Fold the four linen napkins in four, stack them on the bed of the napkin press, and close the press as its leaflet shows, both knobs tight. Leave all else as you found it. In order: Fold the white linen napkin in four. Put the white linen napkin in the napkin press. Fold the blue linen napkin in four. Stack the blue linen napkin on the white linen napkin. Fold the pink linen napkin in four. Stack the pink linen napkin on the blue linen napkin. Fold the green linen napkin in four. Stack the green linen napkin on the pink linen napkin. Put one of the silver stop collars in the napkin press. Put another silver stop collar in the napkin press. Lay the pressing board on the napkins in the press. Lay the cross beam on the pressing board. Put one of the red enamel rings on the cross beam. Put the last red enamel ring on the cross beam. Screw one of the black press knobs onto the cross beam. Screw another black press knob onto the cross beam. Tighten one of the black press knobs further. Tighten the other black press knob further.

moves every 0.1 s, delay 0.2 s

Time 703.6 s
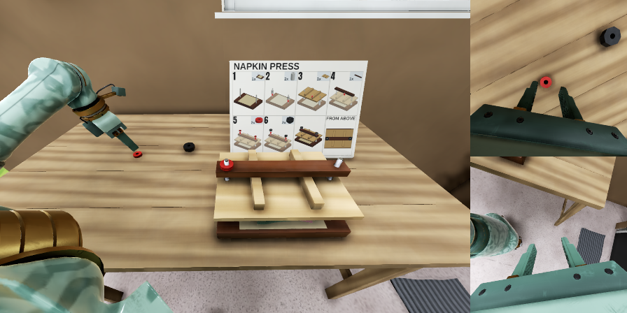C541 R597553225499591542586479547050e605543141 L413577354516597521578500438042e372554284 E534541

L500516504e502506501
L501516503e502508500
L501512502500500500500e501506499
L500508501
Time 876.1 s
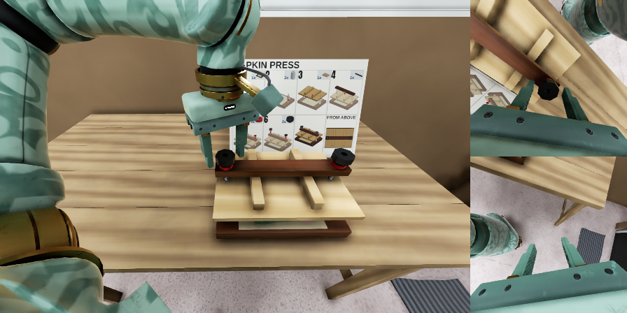C541 R597552224499591542586479547050e605542141 L493551310500600499412499453056e422497321 E534541

L500489499e501501501
L500489499e501501501
L501491500500501500500e502499500
L504495500500502500500
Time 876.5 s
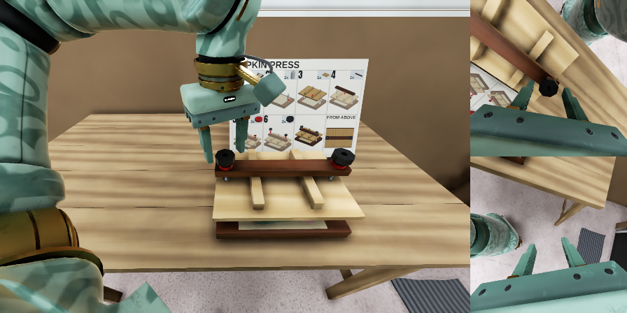C541 R597552224499591542586479547050e605542141 L494547309500600499412500453056e422497321 E534541

L513497500500504500500
L523498500501505500500e525501508
L532499500501506500500
L539500500500506500500
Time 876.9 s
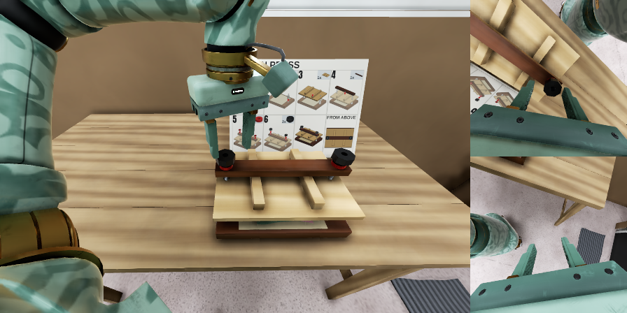C541 R597552224499591542586479547050e605542141 L498545310500600499410499457056e425496321 E534541

L542499501500506499500
L542499501500505499500
L540500500501505499500
L538500500501506499500
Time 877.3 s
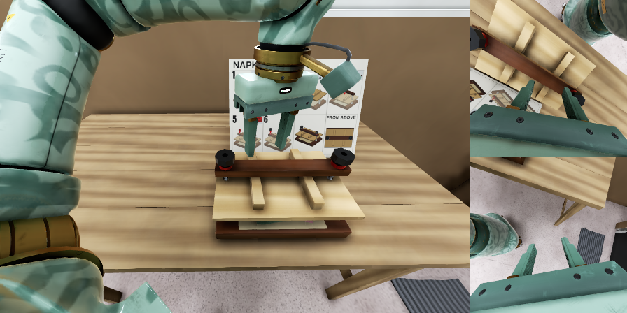C541 R597552224499591542586479547050e605542141 L517545310499600499406499466056e447496324 E534541

L539499500500506499500
L542500500500506499500
L542500500501505499500
L540500500501505499500
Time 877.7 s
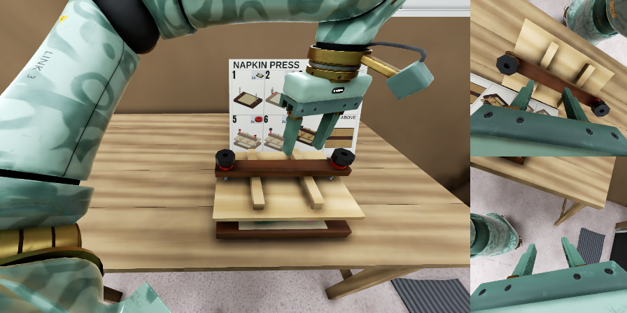C541 R597552224499591542586479547050e605542141 L533545310499600500404499474056e459497323 E534541

L534500500500506499500
L528500501500506499500
L517501501501504499500
L507503500501503499500
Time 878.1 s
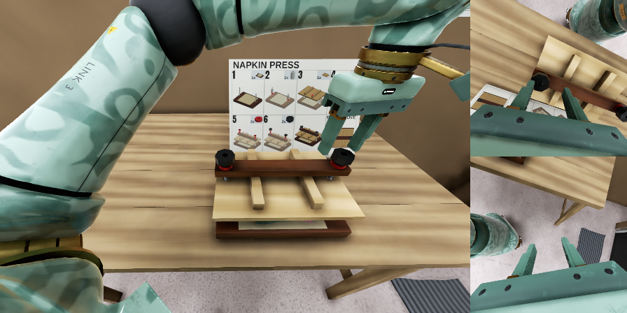C541 R597552224499591542586479547050e605542141 L551546310499600499401499483056e479500317 E534541

L501507500
L500510500
L500510500
L499507500
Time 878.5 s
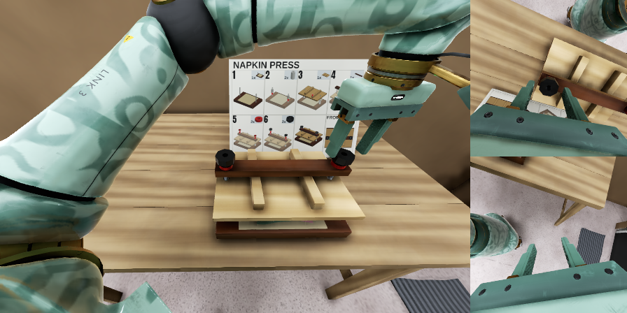C541 R597552224499591542586479547050e605542141 L553549310500600500401500486056e481503318 E534541

L499503500
hold
hold
L500500499500500500494
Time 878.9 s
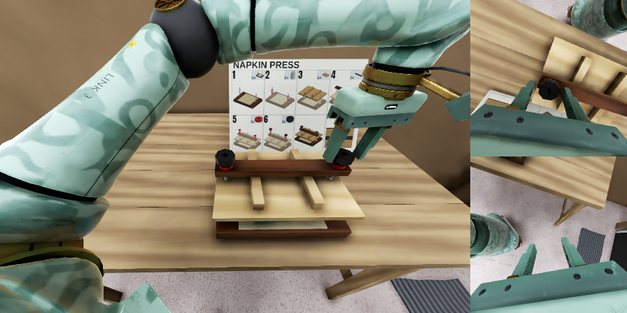C541 R597552224499591542586479547050e605542141 L553551310500600500401500486056e481504319 E534541

hold
L499499500500500500494
L499499500
L499499500500500500494
hold
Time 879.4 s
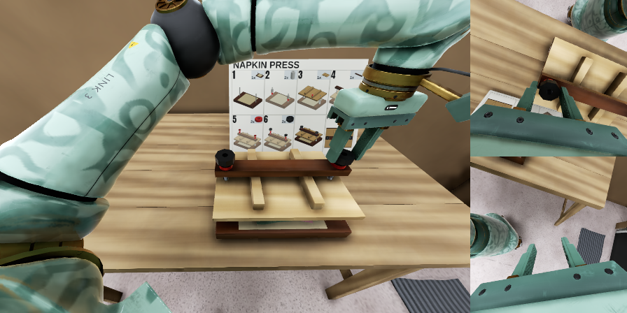C541 R597552224499591542586479547050e605542141 L553551310500600500401500486043e481504319 E534541

L500500499500500500494
hold
hold
hold
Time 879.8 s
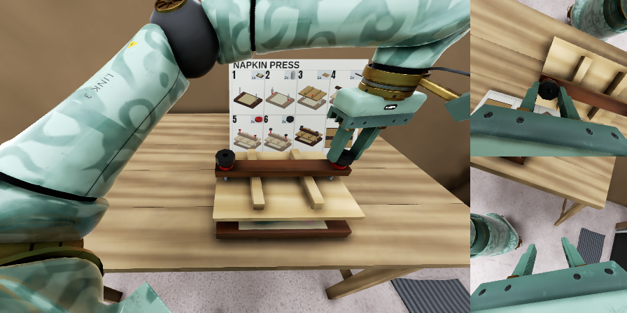C541 R597552224499591542586479547050e605542141 L552551310500600500401500486036e481504319 E534541

L500499500500500500494
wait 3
L500499500500503500500
L500499499500510500500
L500499499500514500500
L500499499500515500500
L499499500500516500500
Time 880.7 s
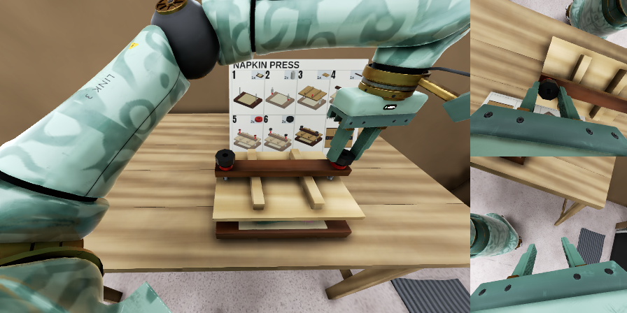C541 R597552224499591542586479547050e605542141 L552551310500600500400500495036e481505319 E534541

L499499500500516500500
L499499500500515500500
L499499500500515500500
L499499500500515500500
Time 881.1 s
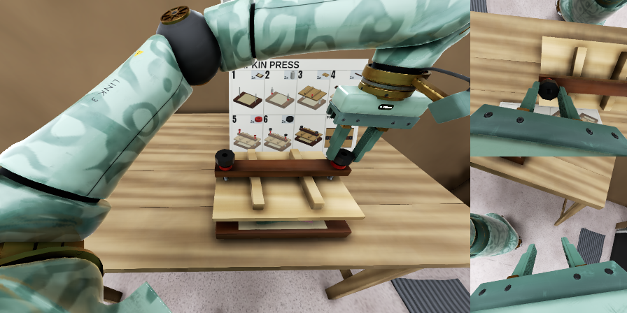C541 R597552224499591542586479547050e605542141 L552551310500600500402500519036e481508320 E534541

L499499500500516500500
L499499500500515500500
L499499500500515500500
L499499500500515500500
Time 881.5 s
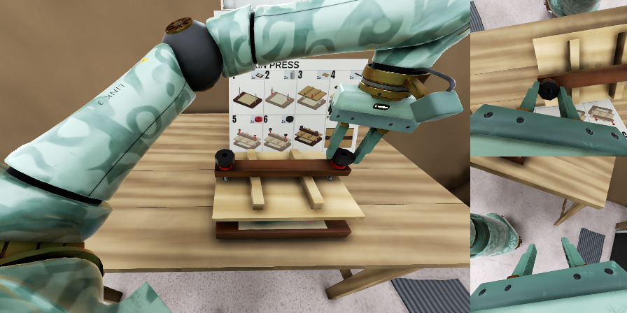C541 R597552224499591542586479547050e605542141 L552551310500600500409500541036e482511321 E534541

L499499499500515500500
L499499499500515500500
L499499499499515500500
L499499499499516500500
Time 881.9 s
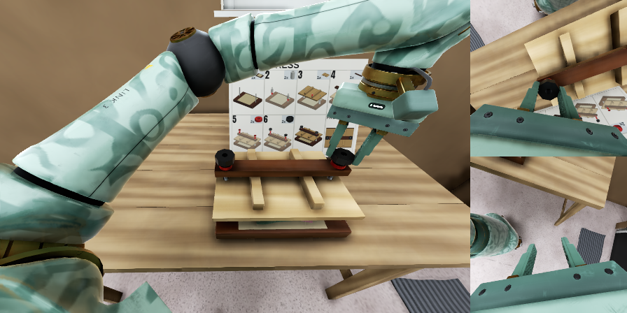C541 R597552224499591542586479547050e605542141 L552551310500600501420499560036e482513322 E534541

L499499499499516500500
L499499499499512500500
hold
hold
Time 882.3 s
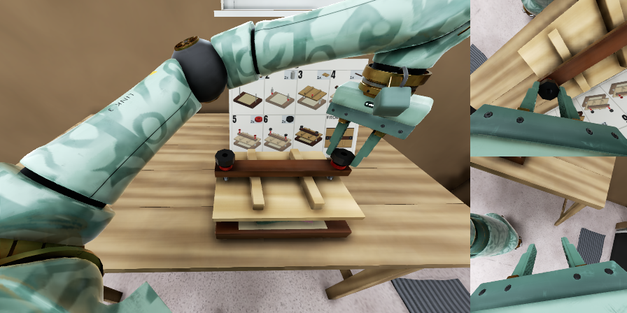C541 R597552224499591542586479547050e605542141 L552551310500600501436499577036e483516322 E534541

L499499499499503500500
L499499499499517500500
L499499499499531500500
L499499499499536500500
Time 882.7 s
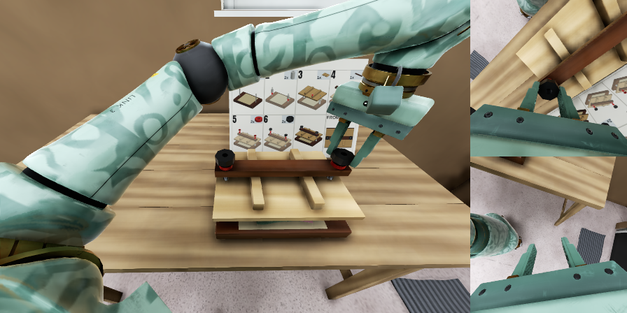C541 R597552224499591542586479547050e605542141 L552551310500600501442499582036e484517323 E534541

L499499499499537500500
L499499499499538500500
L499499499499539500500
L499499500499539500500
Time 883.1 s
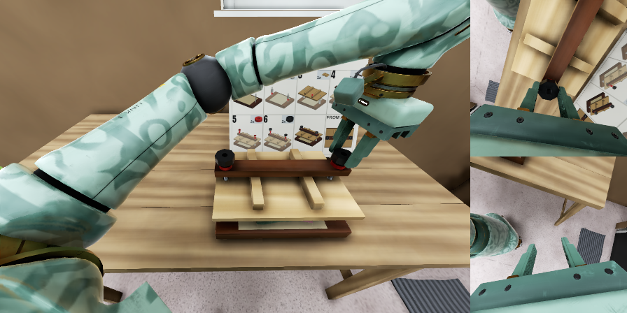C541 R597552224499591542586479547050e605542141 L552551310500600501493499600036e486522323 E534541

L499499500499538500500
L499499500499538500500
L499499499499538500500
L499499499499538500500
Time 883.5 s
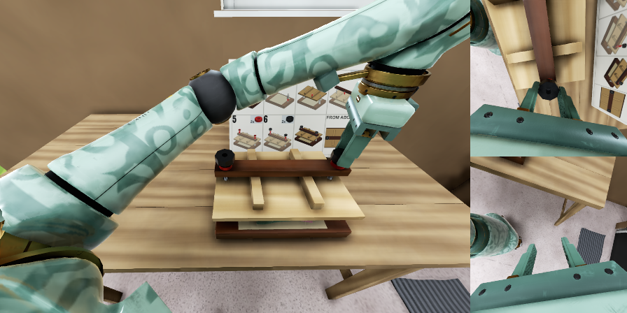C541 R597552224499591542586479547050e605542141 L552551310500600501549499587036e487527323 E534541

L499499499499536500500
L499499499499523500500
L499499499500510500494
L499499499500504500500
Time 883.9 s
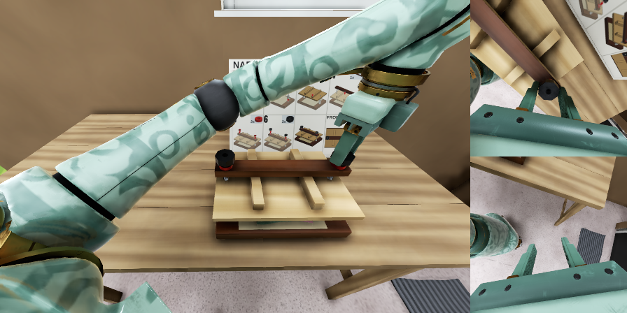C541 R597552224499591542586479547050e605542141 L552551310500600500584500555039e489529322 E534541

hold
hold
hold
L499499499500500500517
hold
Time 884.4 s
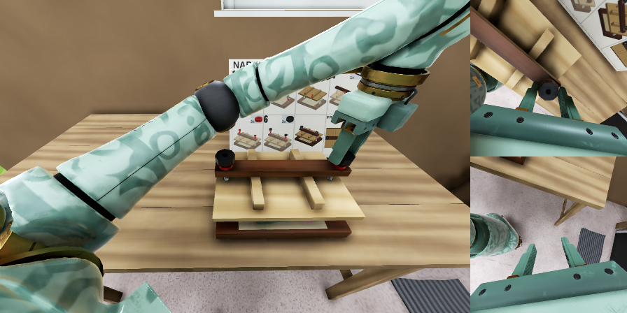C541 R597552224499591542586479547050e605542141 L552551310500600500587500549039e489530322 E534541

hold
L500500500
hold
hold
L499499500500496500500
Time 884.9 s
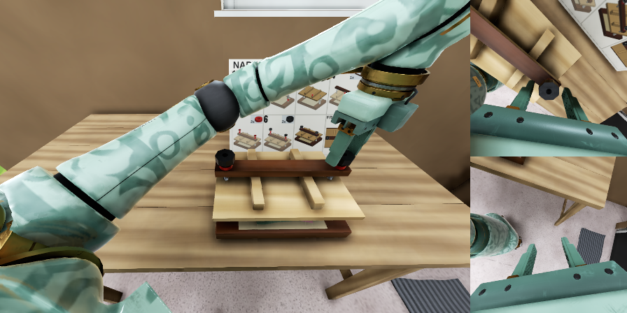C541 R597552224499591542586479547050e605542141 L552551310500600500587500549056e489530322 E534541

L499499500500475500500
L500499500500453500500
L500500500500444500500
L500499500500441500500
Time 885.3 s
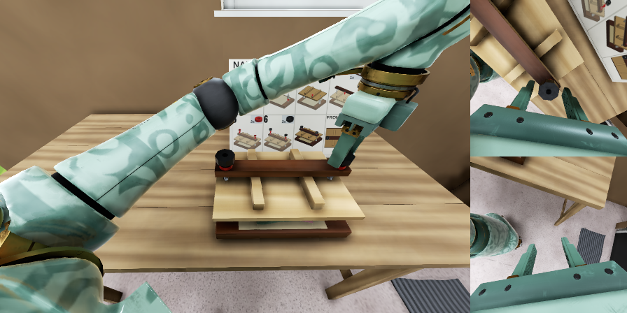C541 R597552224499591542586479547050e605542141 L552551310500600500564500577056e487527323 E534541

L499499500501442500500
L499499500501443500500
L500499499500442500500
L500499499500442500500
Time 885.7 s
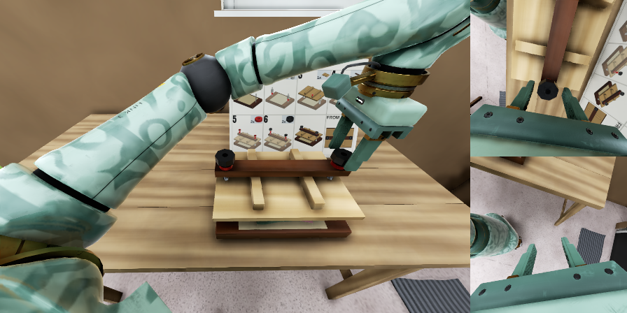C541 R597552224499591542586479547050e605542141 L552551311499600501490499599056e485520323 E534541

L499499499500442500500
L499499499500443500500
L499499500500442500500
L500499499500442500500
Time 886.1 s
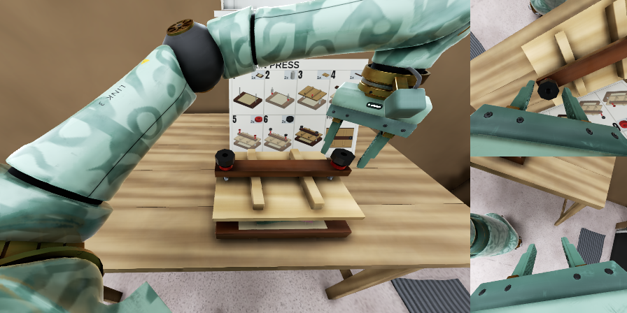C541 R597552224499591542586479547050e605542141 L552551310500600500410500544056e481508320 E534541

L500499499501443500500
L499499499501447501500
L499499500500467500500
hold
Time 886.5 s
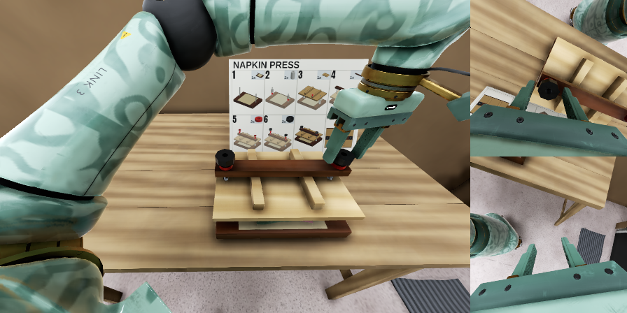C541 R597552224499591542586479547050e605542141 L552551310500600500408500460056e480499316 E534541

L499500500500499500500
hold
L500499499
L500499499
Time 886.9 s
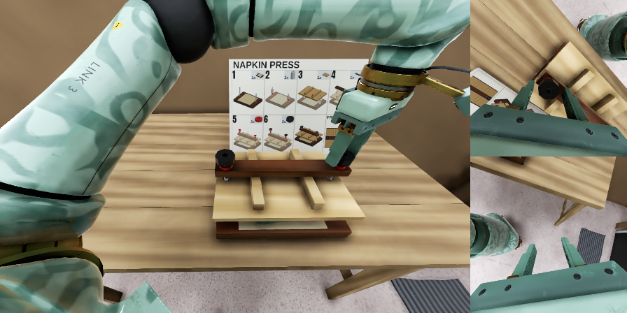C541 R597552224499591542586479547050e605542141 L552551311500600500413500451056e480498316 E534541

hold
hold
L500499499500500500494
hold
L499500500500500500494
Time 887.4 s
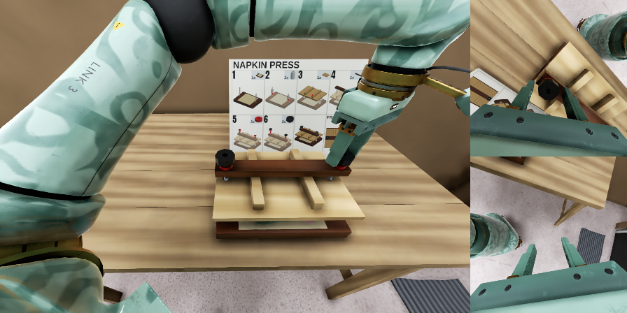C541 R597552224499591542586479547050e605542141 L552551310500600500413500452053e480498316 E534541

L499500500
L499499500500500500494
hold
L499499499500500500494
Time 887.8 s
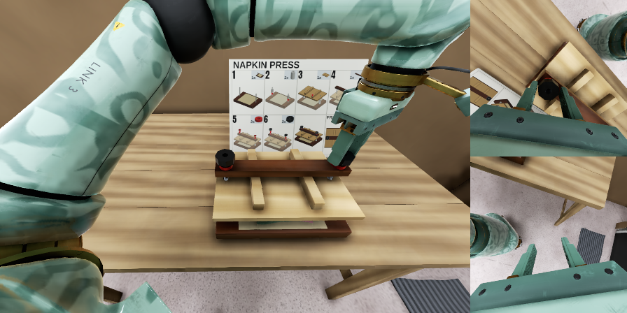C541 R597552224499591542586479547050e605542141 L552551310500600500413500451039e480498316 E534541

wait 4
L500499500
hold
hold
hold
L499499499500509500500
L499499499500525500500
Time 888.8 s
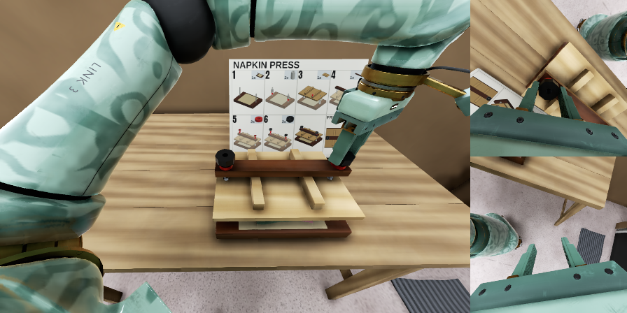C541 R597552224499591542586479547050e605542141 L552551310500600500413500451039e480498316 E534541

L500499499500537500500
L499499500500534500504
L499500501499523500500
L499500500499516500504
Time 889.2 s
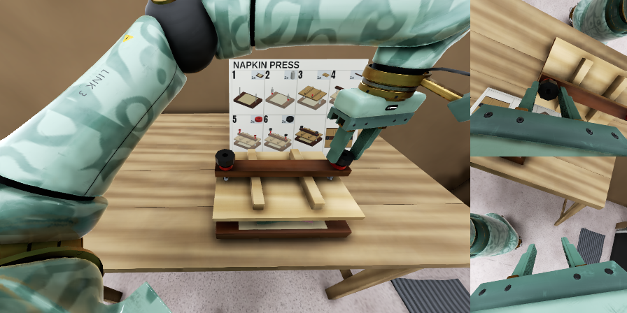C541 R597552224499591542586479547050e605542141 L552551310500600501400500492038e480503318 E534541

L499500499500513500500
L499499499500498500504
L499499499500494500500
hold
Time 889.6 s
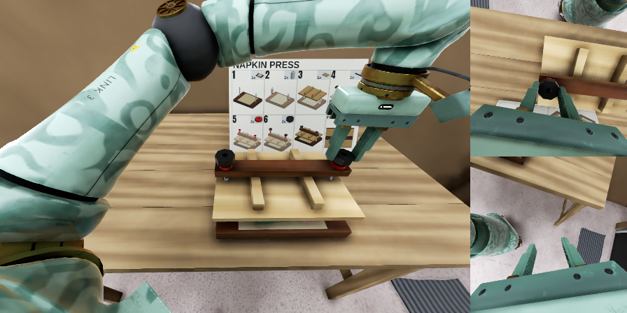C541 R597552224499591542586479547050e605542141 L552551310500600500400500505037e480505319 E534541

hold
hold
L499499499500500500519
hold
hold
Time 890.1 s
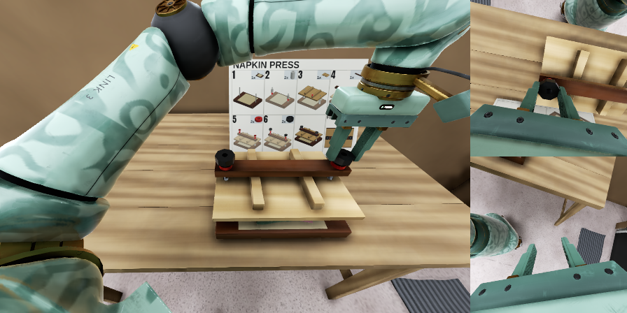C541 R597552224499591542586479547050e605542141 L552551310500600500400500504054e480505319 E534541

L500500500
hold
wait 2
L499499500500487500500
L499499500500465500500
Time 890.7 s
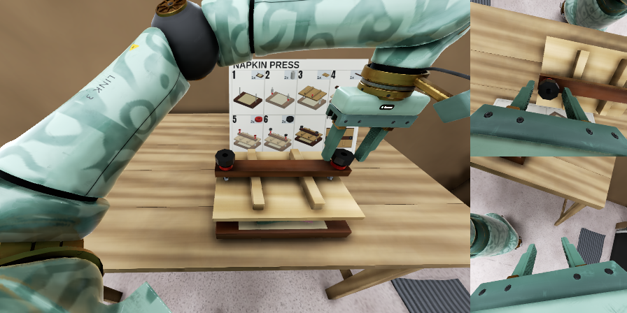C541 R597552224499591542586479547050e605542141 L552551310500600500400500503055e480505319 E534541

L500499499500451500500
L500499499500446500500
L500499500500446500500
L499499500500459501500
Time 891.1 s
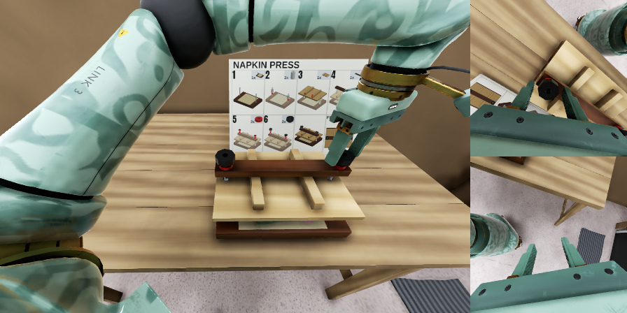C541 R597552224499591542586479547050e605542141 L552551310501600500419500441055e479498316 E534541

L499499499500481501500
hold
hold
hold
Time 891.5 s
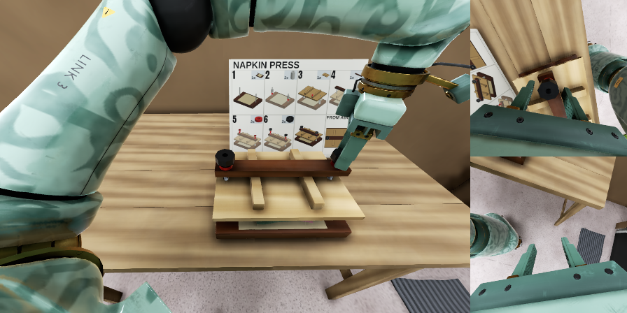C541 R597552224499591542586479547050e605542141 L552551310500600500447500415055e480495313 E534541

hold
L499500500500500500494
hold
L500499500500500500494
L500499500
L500500500501500500494
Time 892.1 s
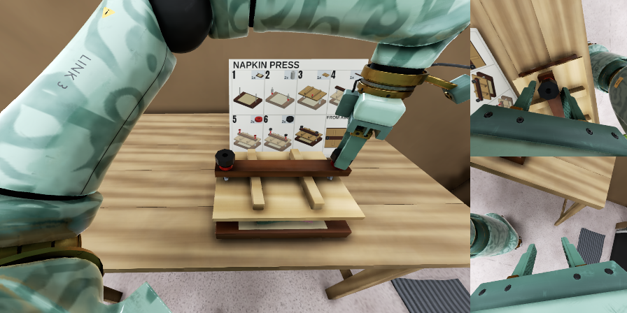C541 R597552224499591542586479547050e605542141 L552551310500600500447500415044e480495313 E534541

L499500500
L499500500500500499494
hold
L499499500500500500500
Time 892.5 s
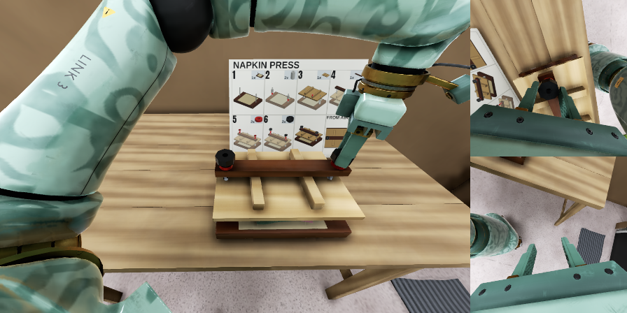C541 R597552224499591542586479547050e605542141 L552551311500600501447500415039e479495313 E534541

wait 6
L500499500
hold
hold
hold
L499499500500503500500
L499499500500507500500
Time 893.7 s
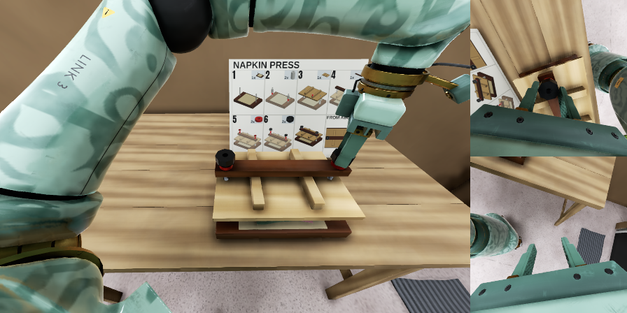C541 R597552224499591542586479547050e605542141 L552551310500600500447500415039e479495313 E534541

L500499500500510500500
L500499499500511500500
L500500499500511500500
L499500500500511500504
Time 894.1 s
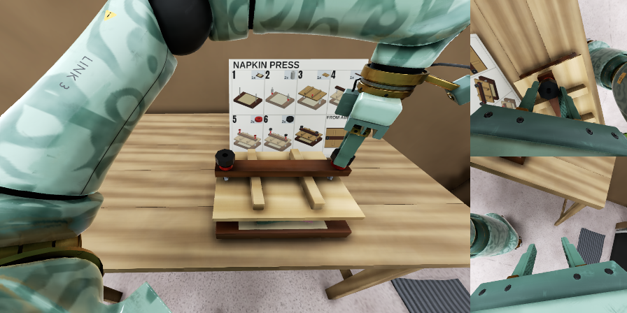C541 R597552224499591542586479547050e605542141 L552551310500600500439500421038e480496314 E534541

L499500500500511500500
L500500500500511500500
L500499499500511500504
L500499499500513500500
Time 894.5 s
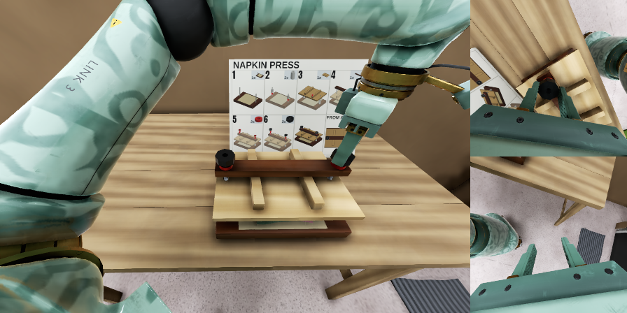C541 R597552224499591542586479547050e605542141 L552551311500600500427500432037e480498316 E534541

L500500500500498500500
L499500500500493500504
hold
hold
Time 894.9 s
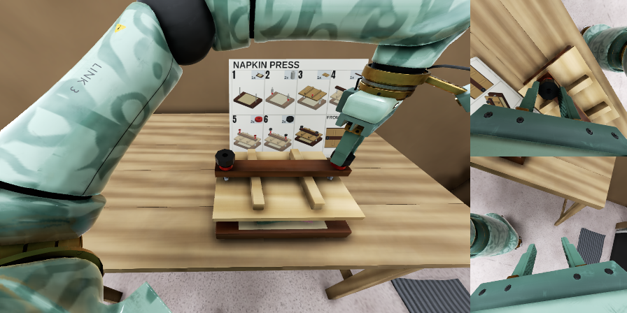C541 R597552224499591542586479547050e605542141 L552551311500600500425500434037e480499316 E534541

L500500500500500500504
L500500500500500500519
hold
hold
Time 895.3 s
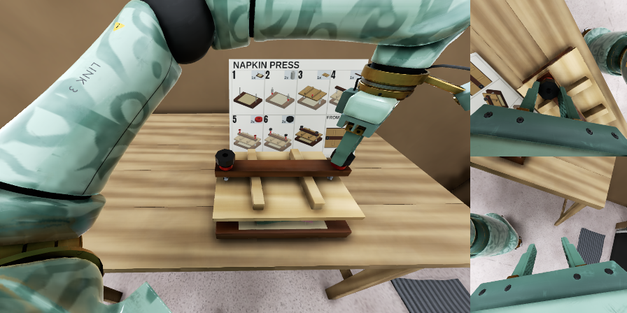C541 R597552224499591542586479547050e605542141 L552551311500600500425500434051e480499316 E534541

hold
L499499499
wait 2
L500496500
L500492500
L500489499
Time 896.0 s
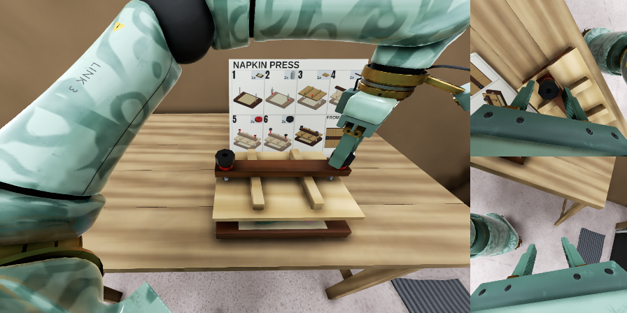C541 R597552224499591542586479547050e605542141 L552551310500600500425500434056e480498316 E534541

L499488499
L498491500500501500500
L495495500500502500500
L486497499500503500500
